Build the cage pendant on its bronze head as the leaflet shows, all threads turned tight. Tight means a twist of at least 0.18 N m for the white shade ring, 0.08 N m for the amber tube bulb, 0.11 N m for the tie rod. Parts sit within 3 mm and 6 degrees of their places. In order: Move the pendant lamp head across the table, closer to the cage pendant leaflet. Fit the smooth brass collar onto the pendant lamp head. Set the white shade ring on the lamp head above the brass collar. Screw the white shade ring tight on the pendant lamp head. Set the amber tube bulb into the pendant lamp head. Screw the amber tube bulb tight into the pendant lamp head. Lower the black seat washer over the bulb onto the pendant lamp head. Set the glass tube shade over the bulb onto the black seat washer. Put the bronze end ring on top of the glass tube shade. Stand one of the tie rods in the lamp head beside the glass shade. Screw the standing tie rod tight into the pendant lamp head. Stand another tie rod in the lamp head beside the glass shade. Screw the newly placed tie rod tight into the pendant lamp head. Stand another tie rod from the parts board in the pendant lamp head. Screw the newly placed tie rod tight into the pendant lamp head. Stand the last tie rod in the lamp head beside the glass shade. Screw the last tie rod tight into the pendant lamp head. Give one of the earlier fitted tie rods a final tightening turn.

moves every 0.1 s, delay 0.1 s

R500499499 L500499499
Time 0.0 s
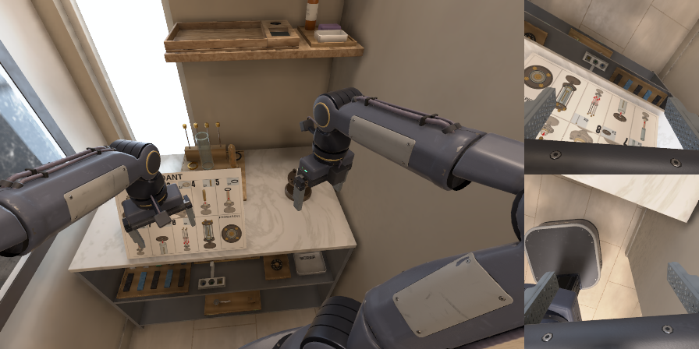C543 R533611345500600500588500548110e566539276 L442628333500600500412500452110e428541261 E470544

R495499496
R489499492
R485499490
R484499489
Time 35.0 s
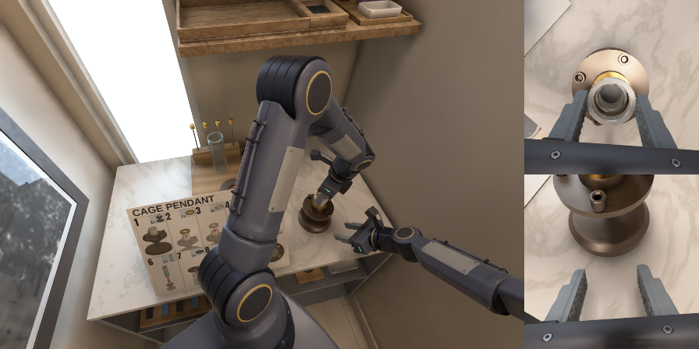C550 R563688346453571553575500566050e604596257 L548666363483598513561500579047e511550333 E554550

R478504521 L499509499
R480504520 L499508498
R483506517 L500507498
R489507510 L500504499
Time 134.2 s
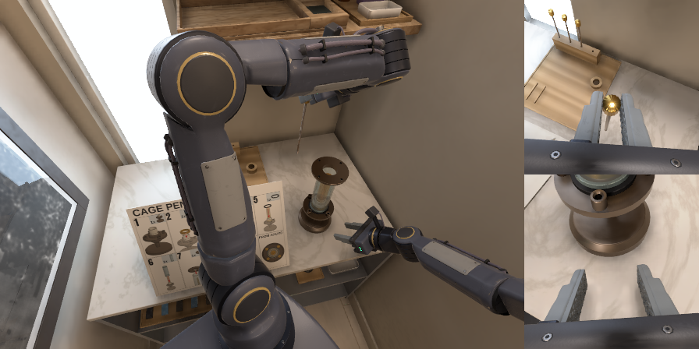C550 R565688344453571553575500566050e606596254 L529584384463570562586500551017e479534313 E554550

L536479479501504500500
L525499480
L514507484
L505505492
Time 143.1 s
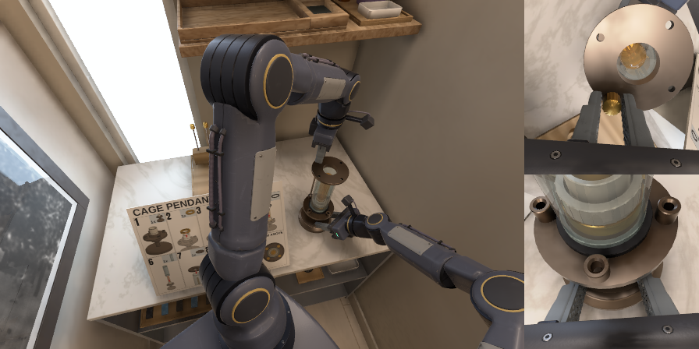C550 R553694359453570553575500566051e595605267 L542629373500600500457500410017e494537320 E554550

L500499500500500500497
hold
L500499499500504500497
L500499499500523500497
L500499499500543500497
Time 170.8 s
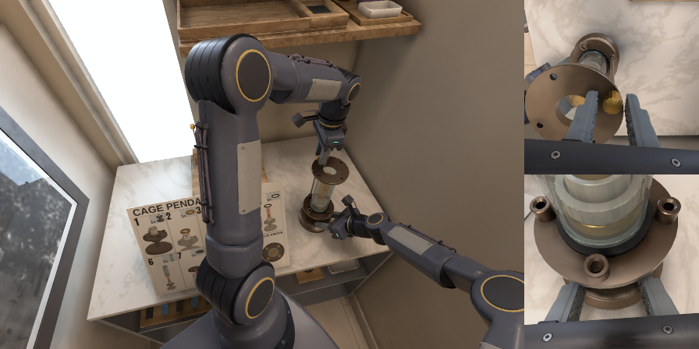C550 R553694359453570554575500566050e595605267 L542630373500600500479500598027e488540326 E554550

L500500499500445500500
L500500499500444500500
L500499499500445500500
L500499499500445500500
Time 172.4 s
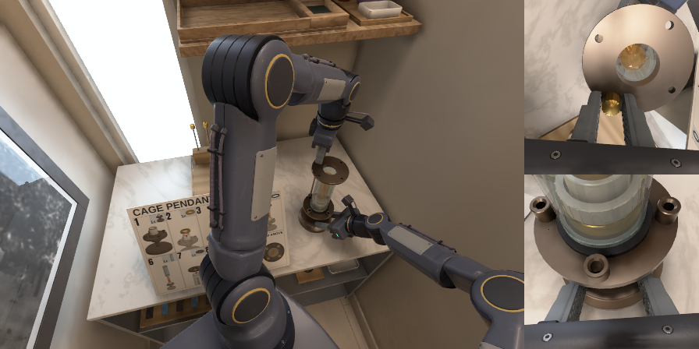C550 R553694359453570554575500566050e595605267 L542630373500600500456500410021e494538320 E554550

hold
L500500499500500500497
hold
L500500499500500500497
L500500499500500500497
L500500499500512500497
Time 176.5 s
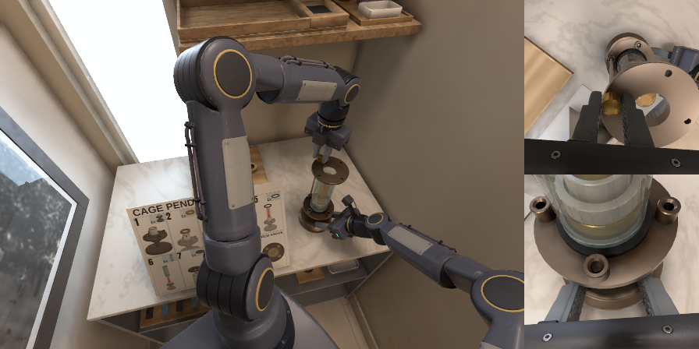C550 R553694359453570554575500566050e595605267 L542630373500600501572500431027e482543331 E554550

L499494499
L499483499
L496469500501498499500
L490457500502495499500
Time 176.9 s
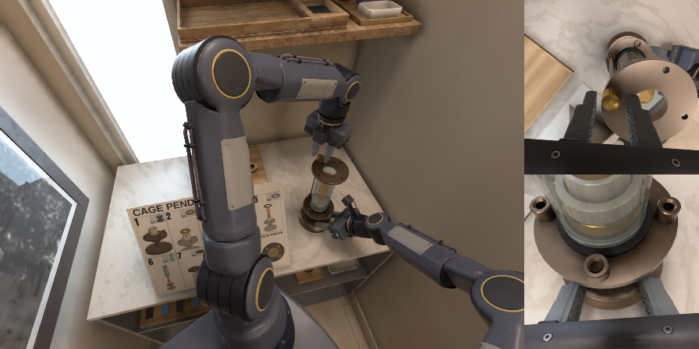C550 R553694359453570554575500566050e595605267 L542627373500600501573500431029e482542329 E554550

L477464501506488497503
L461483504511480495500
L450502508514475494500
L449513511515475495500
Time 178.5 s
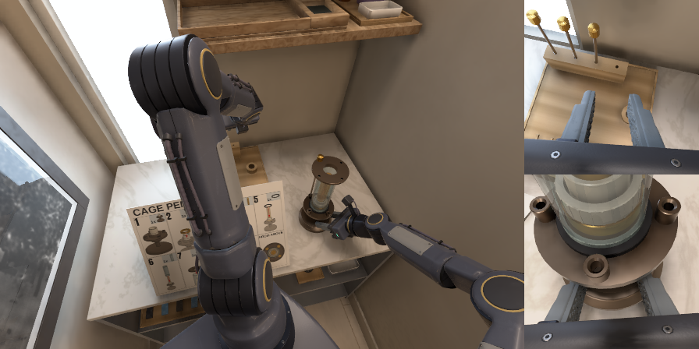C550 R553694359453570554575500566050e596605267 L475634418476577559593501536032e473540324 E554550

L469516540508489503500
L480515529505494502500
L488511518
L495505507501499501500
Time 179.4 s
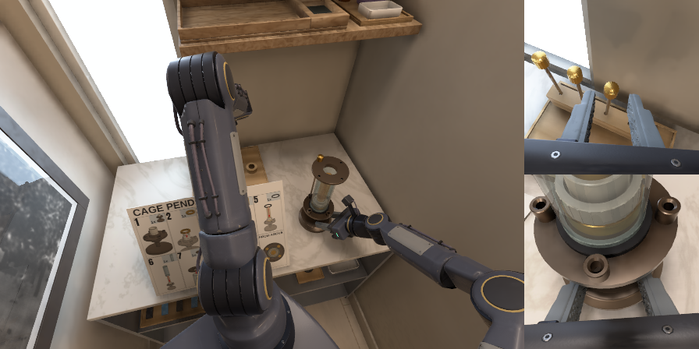C550 R553694359453570554575500566050e596605267 L462643437463570562586500551032e475552340 E554550

L501499500
hold
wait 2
L497504502
L495509505
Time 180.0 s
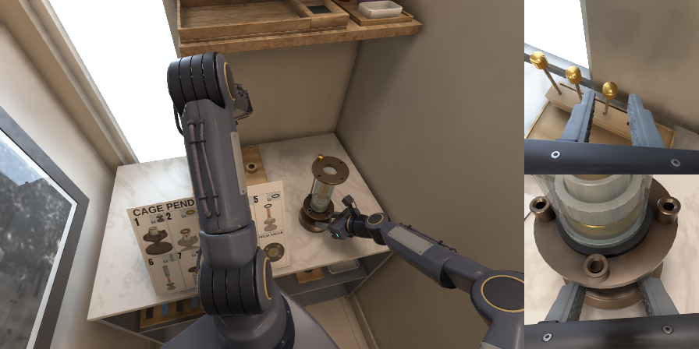C550 R553694359453570554575500566050e596605267 L462643437463570562586500551032e475552341 E554550

L493512508
L492513510
L493510509
L496507506
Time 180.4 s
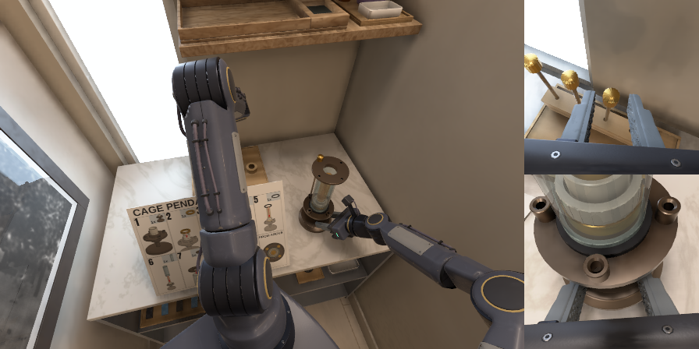C550 R553694359453570554575500566050e596605267 L459648441463570562586500551032e475556345 E554550

L498503502
L499500500
hold
hold
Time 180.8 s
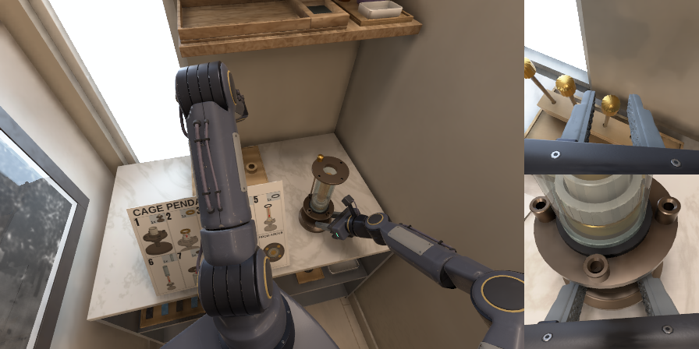C550 R553694359453570554575500566050e596605267 L458650443463570562586500551032e475559347 E554550

hold
L499499498501500500497
hold
hold
hold
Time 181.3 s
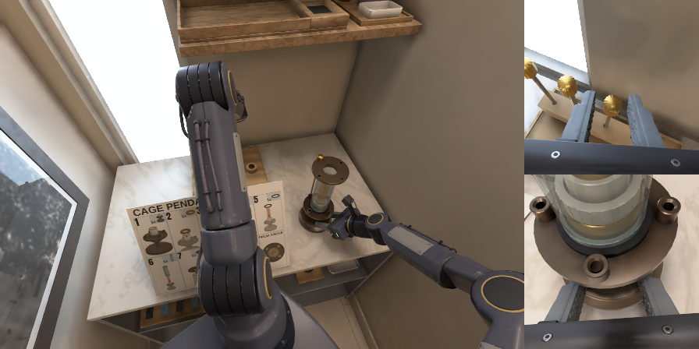C550 R553694359453570554575500566050e596605267 L458650443463569562586500551032e475558347 E554550

hold
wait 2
L500499499500500500497
hold
L500499499500500500497
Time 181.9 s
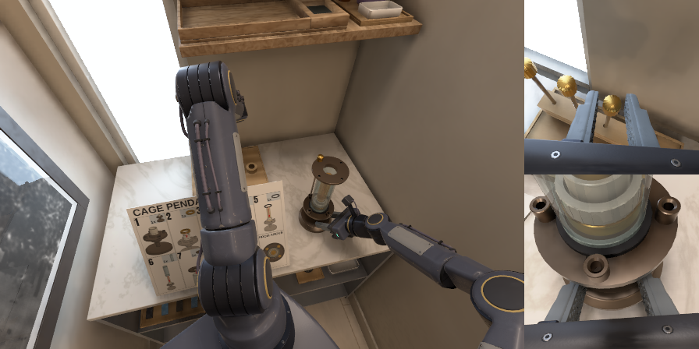C550 R553694359453570554575500566050e596605267 L458650443463569562586500551026e475558347 E554550

hold
L500499499500500500497
hold
L500499499500500500497
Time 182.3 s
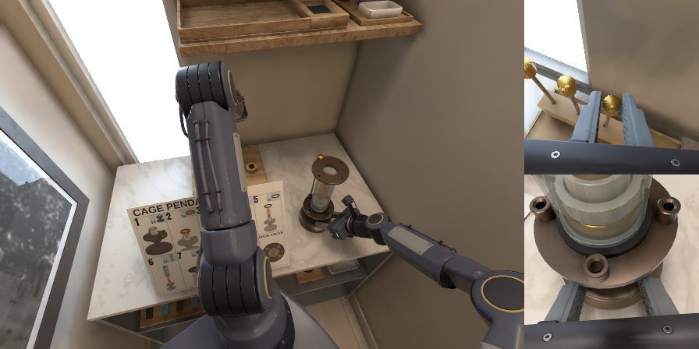C550 R553694359453570554575500566050e596605267 L458650443463569562586500551020e475558347 E554550

hold
L500499499500500500497
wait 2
L500497499
L500487499500500500497
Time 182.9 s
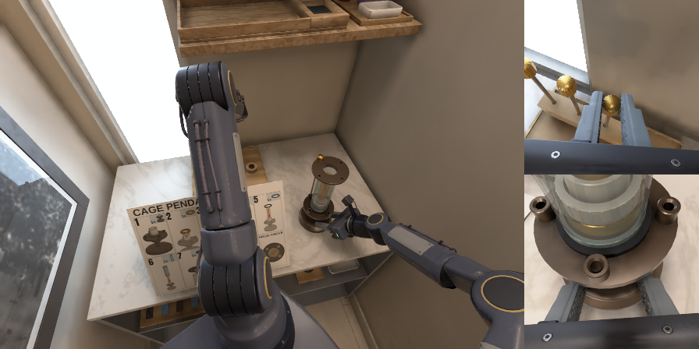C550 R553694359453570554575500566050e596605267 L458650443463569562586500551017e475558347 E554550

L500475499
L499467498
L500462497
L504463492
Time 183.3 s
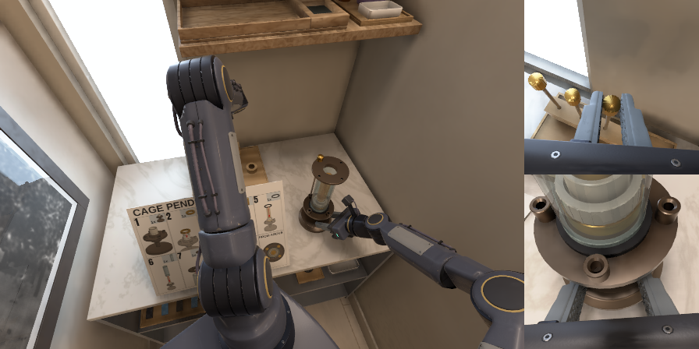C550 R553694359453570554575500566050e596605267 L458637442463569562586500551017e473553341 E554550

L509468485
L519473470
L526478457
L529481450
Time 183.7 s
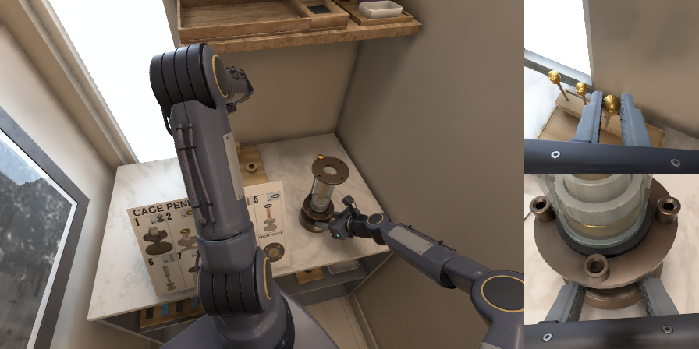C550 R553694359453570554575500566050e596605267 L464626433463569562586500551017e473546333 E554550

L530483449
L530483449500501500500
L531482450
L533480453500502500500
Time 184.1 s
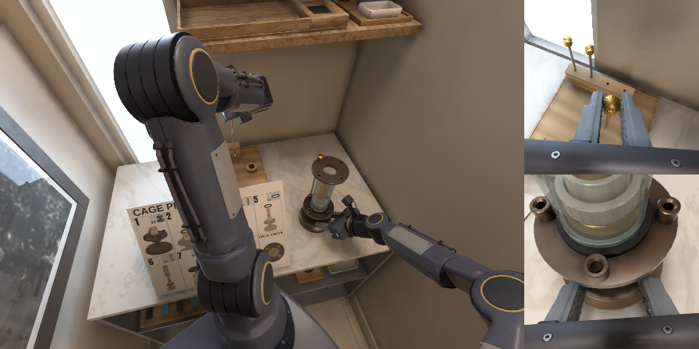C550 R553694359453570554575500566051e595605267 L476618411464569563587500550017e472536316 E554550

L537476456500504500500
L538472460499506500500
L539469465499507500500
L541465469500508500500
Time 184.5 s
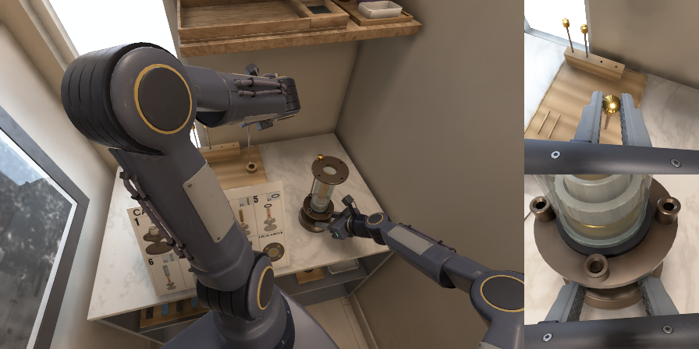C550 R553694359453570554575500566051e595605267 L492607393468569565590500544017e467533301 E554550

L541463474500509500500e493499484
L542460479500510499500
L543458481500510500500
L542459484500511500500
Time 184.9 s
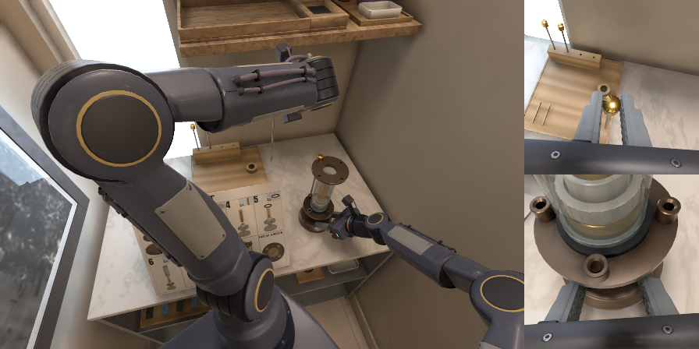C550 R553694359453570554575500566051e595605267 L510591382478569569595500531017e463532294 E554550

L543459484500512500500
L543459483500511500500
L544463482500511500500
L547474478500510500500
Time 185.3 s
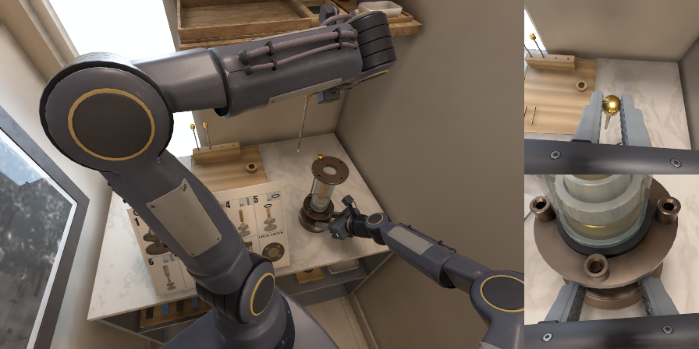C550 R553694359453570554575500566051e595605267 L528573374489569572599500515017e463533298 E554550

L550486473500509499500
L547506471500506499500
L541522470500503500500
L531525475
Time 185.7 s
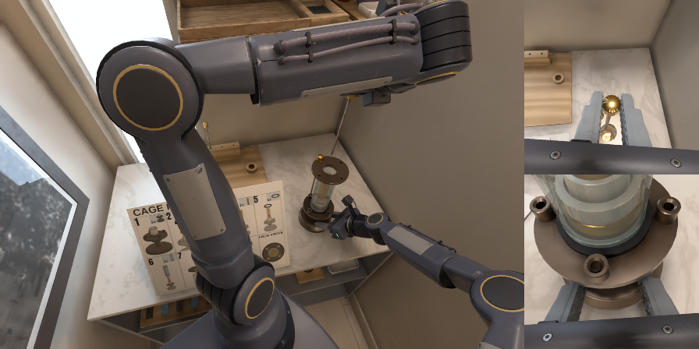C550 R553694359453570554575500566051e595605267 L550573361498569572600500503017e474534312 E554550

L520520482
L509511490
L502503496
hold
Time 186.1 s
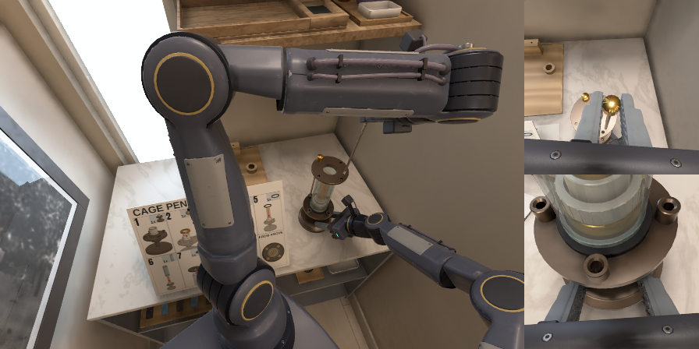C550 R553694359453570554575500566051e595605267 L556579356498569572600500503017e479535316 E554550

hold
L500500499
hold
L498502499499501500500
L496507499498501500500
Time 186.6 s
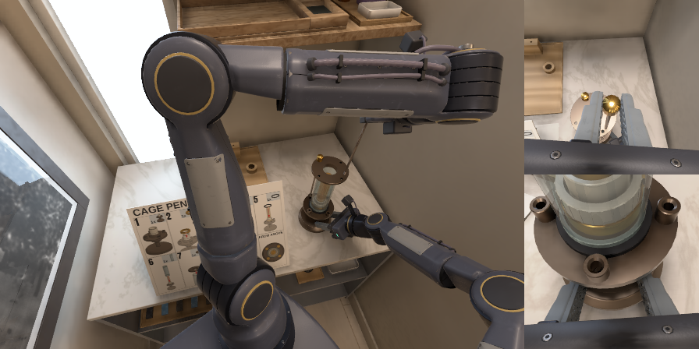C550 R553694359453570554575500566051e595605267 L556579356498570572600500503017e479535316 E554550

L496511500497500500500
L498511500
L499515499
L499522499
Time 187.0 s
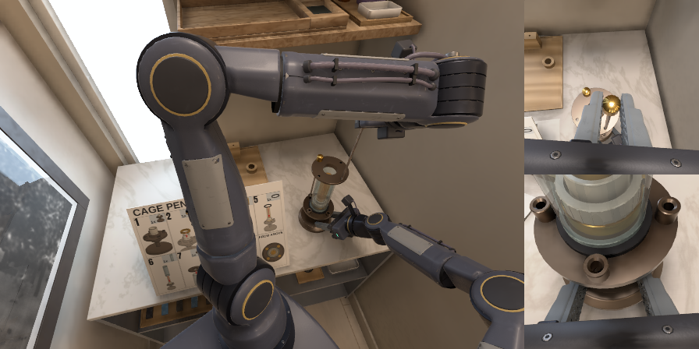C550 R553694359453570554575500566051e595605267 L555585356498572570600500502017e478535315 E554550

L499526499
L499528499
L500528499
L500529499
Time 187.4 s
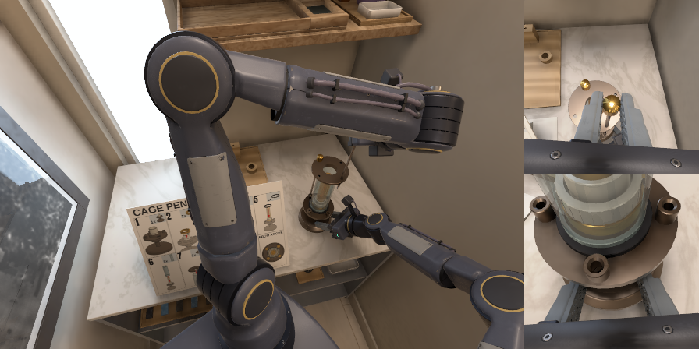C550 R553694359453570554575500566051e595605267 L555596356498572570600500502017e479535316 E554550

L500529499
L500529499
L500528499
L499528499e509507513
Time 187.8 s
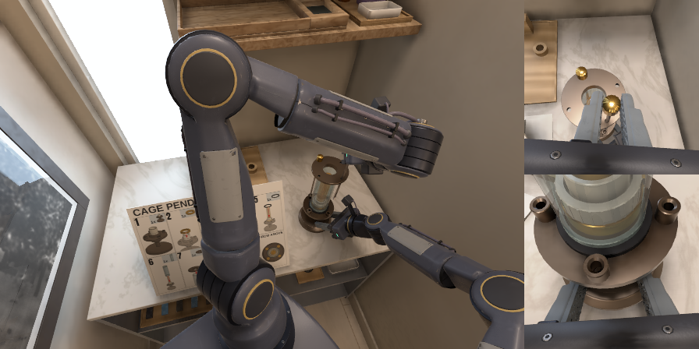C550 R553694359453570554575500566051e595605267 L555609356498572570600500502017e483537320 E554550

L499528499e510508515
L499528499
L500526499
L500521498
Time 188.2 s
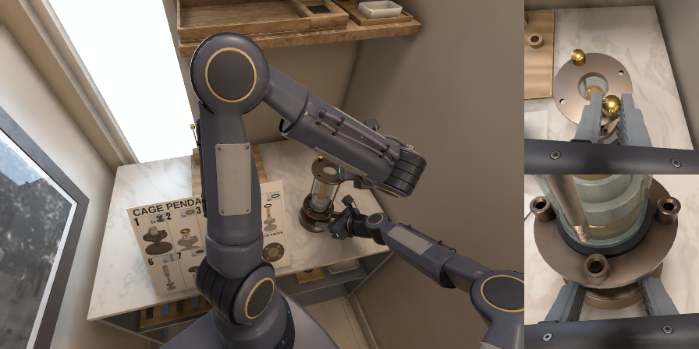C550 R553694359453570554575500566051e595605267 L554621356498572570600500503017e488540326 E554550

L500516499
L500512499
L499507499
L500502499
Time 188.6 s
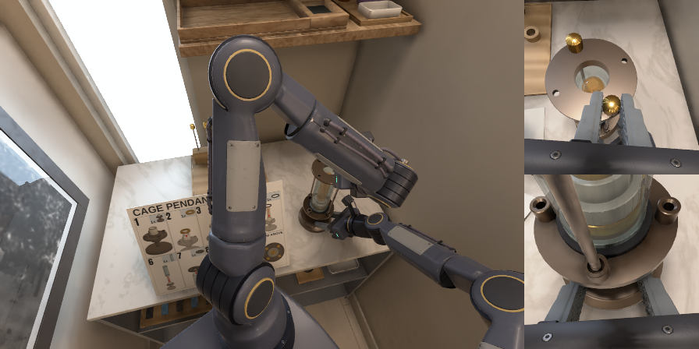C550 R553694359453570554575500566050e595605267 L554628356498572570600500503017e492542329 E554550

hold
hold
L500501499500500500513
hold
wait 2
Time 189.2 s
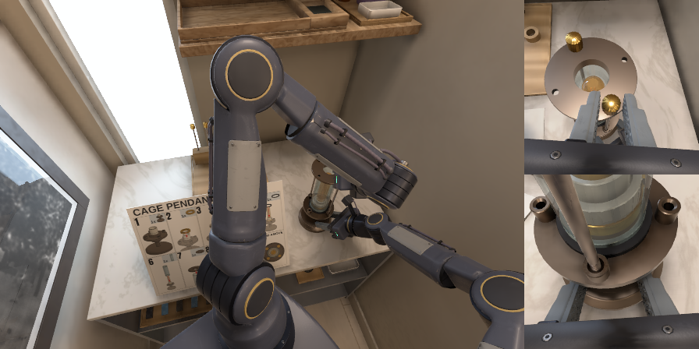C550 R553694359453570554575500566050e595605267 L555628356498571570600500503029e493542329 E554550

hold
hold
L500499499497501498500
L501498499493502495500
L501497499491502493500
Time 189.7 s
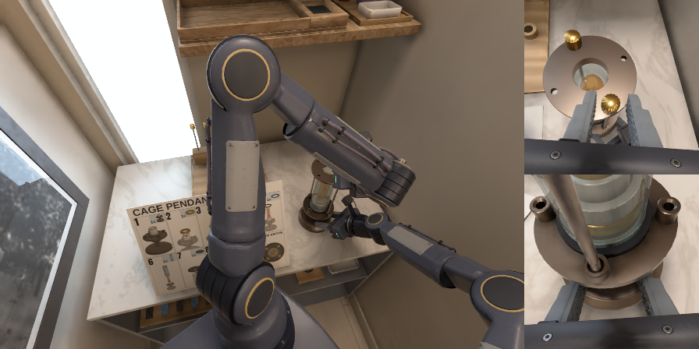C550 R553694359453570554575500566050e595605267 L555628356501575566600497501030e489541328 E554550

L501498499489502493500
L501499498484503494500
L501499498477503493500
L501499498472502496500
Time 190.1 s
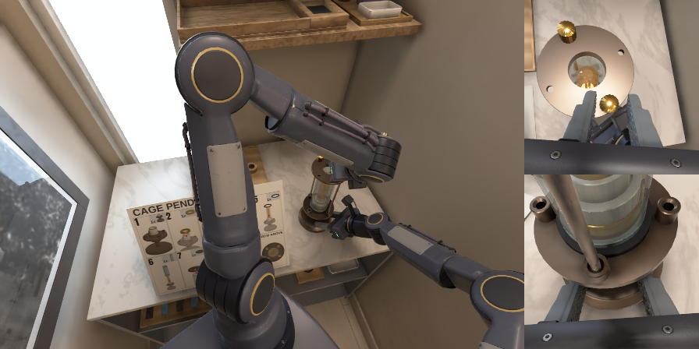C550 R553694359453570554575500566050e595605267 L555628356509586550599489500030e483539325 E554550

L500498498468502501500
L499498497469492503500
L498498497477473503500
L498499497486457503500
